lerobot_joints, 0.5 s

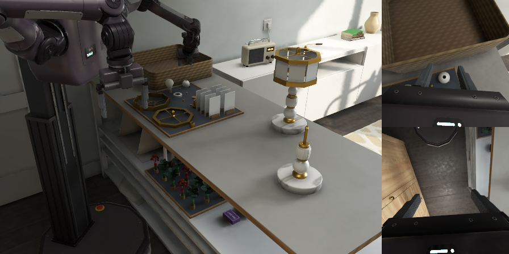R joints 158 55 -143 125 -78 33 -170, 382 -276 1121, 0 0 -100, 69 72 0, 110. L joints 28 93 -63 72 -68 -26 17, 206 773 888, -34 54 -77, 85 53 0, 52. Torso joints 766. Base. Camera 863 -1149 1594, -27 83 -48, 95 31 -1
{"right_j1.pos": 158.4, "right_j2.pos": 54.7, "right_j3.pos": -142.5, "right_j4.pos": 124.9, "right_j5.pos": -78.4, "right_j6.pos": 32.6, "right_j7.pos": -169.8, "right_grip.pos": 100, "left_j1.pos": 27.9, "left_j2.pos": 93.1, "left_j3.pos": -62.9, "left_j4.pos": 71.8, "left_j5.pos": -67.9, "left_j6.pos": -25.5, "left_j7.pos": 16.7, "left_grip.pos": 48, "t1.pos": 765.7, "forward.pos": 0.0, "left.pos": 0.0, "turn_left.pos": 0.0}

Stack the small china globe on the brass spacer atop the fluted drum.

{"right_j1.pos": 158.3, "right_j2.pos": 54.6, "right_j3.pos": -142.5, "right_j4.pos": 124.9, "right_j5.pos": -78.3, "right_j6.pos": 32.6, "right_j7.pos": -169.7, "right_grip.pos": 100, "left_j1.pos": 26.8, "left_j2.pos": 89.9, "left_j3.pos": -63.6, "left_j4.pos": 68.6, "left_j5.pos": -65.4, "left_j6.pos": -26.0, "left_j7.pos": 16.0, "left_grip.pos": 48, "t1.pos": 765.6, "forward.pos": 0.0, "left.pos": 0.0, "turn_left.pos": 0.0}
